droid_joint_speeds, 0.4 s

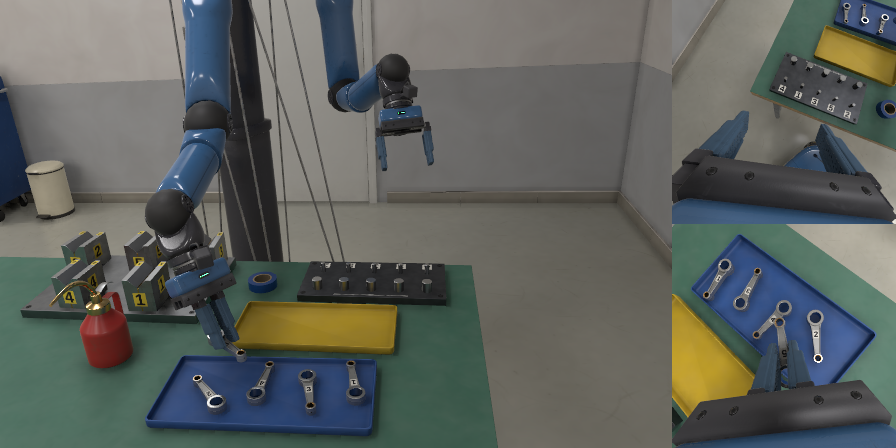R joints 53 23 61 23 -65 129, 485 -619 77, 49 -6 -87, -14 -99 -1, 15. L joints -30 2 113 8 -83 163, 476 -45 214, 40 -38 -83, -74 -68 -5, 94. Torso joints 845. Base. Camera 1126 -1084 597, -59 70 -40, 78 62 -6

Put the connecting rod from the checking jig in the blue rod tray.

[0.01, 0.27, -0.81, 0.12, 0.53, -0.17, 1.00, 0.00, 0.00, 0.00, 0.00, 0.00, 0.00, 0.00, 0.000, 0.000, 0.000, 0.000]
